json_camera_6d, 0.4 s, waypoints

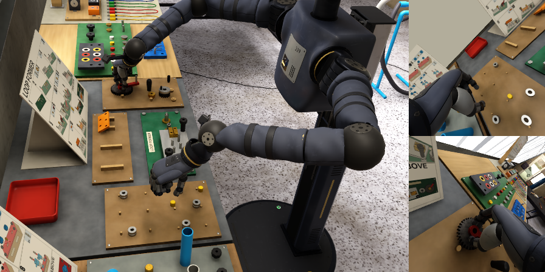R -320 -200 1654, -8 79 61, -53 -55 65, 27, tips 15 24 124, 24 66 125, 6 66 125, -10 40 66, -21 39 60. L -96 142 1093, -7 80 60, 100 4 6, 19, tips 15 -23 124, 15 -71 126, 6 -44 74, -10 -41 66, -21 -39 60. Base. Camera 890, 8 -79 -60
{"right": {"position": [-0.320, -0.200, 1.654], "rotation": [-0.847, 0.268, -0.459, -0.525, -0.549, 0.650], "gripper": 0.027, "thumb": [0.015, 0.024, 0.124], "index": [0.024, 0.066, 0.125], "middle": [0.006, 0.066, 0.125], "ring": [-0.010, 0.040, 0.066], "little": [-0.021, 0.039, 0.060]}, "left": {"position": [-0.096, 0.142, 1.093], "rotation": [-0.022, -0.604, 0.797, 0.997, 0.044, 0.061], "gripper": 0.019, "thumb": [0.015, -0.023, 0.124], "index": [0.015, -0.071, 0.126], "middle": [0.006, -0.044, 0.074], "ring": [-0.010, -0.041, 0.066], "little": [-0.021, -0.039, 0.060]}, "base": [0.000, 0.000, 0.000]}

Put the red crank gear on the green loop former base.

{"right": {"position": [-0.320, -0.199, 1.654], "rotation": [-0.847, 0.268, -0.459, -0.525, -0.549, 0.650], "gripper": 0.008, "thumb": [0.017, 0.048, 0.117], "index": [0.022, 0.054, 0.122], "middle": [0.006, 0.056, 0.121], "ring": [-0.010, 0.040, 0.063], "little": [-0.020, 0.039, 0.057]}, "left": {"position": [-0.096, 0.142, 1.093], "rotation": [-0.022, -0.604, 0.797, 0.997, 0.044, 0.061], "gripper": 0.019, "thumb": [0.015, -0.023, 0.124], "index": [0.015, -0.071, 0.125], "middle": [0.006, -0.044, 0.074], "ring": [-0.010, -0.040, 0.066], "little": [-0.021, -0.039, 0.060]}, "base": [0.000, 0.000, 0.000]}
